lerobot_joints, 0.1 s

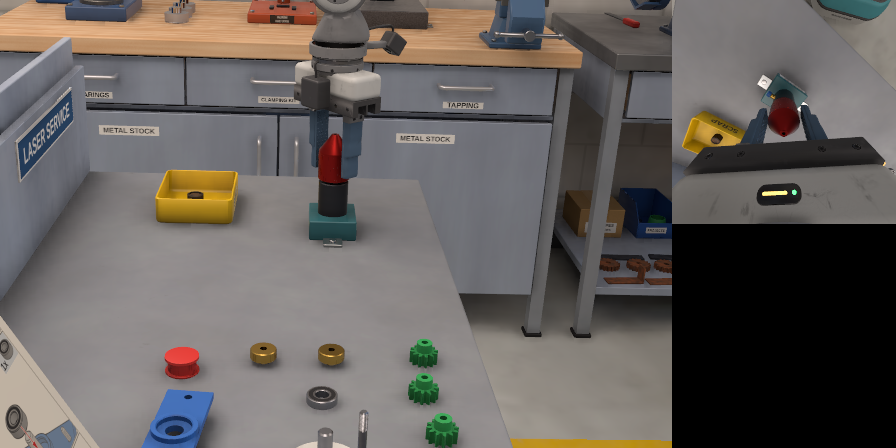R joints 29 46 76 0 58 -46, 625 -316 93, -1 0 -100, -29 96 0, 47. Torso joints 525. Camera 1102 703 453, -40 -84 -37, -91 42 4
{"j1.pos": 29.2, "j2.pos": 46.4, "j3.pos": 76.1, "j4.pos": -0.3, "j5.pos": 57.8, "j6.pos": -45.9, "grip.pos": 43, "t1.pos": 524.8}

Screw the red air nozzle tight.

{"j1.pos": 29.3, "j2.pos": 46.4, "j3.pos": 76.1, "j4.pos": 0.1, "j5.pos": 57.6, "j6.pos": -76.3, "grip.pos": 43, "t1.pos": 524.8}
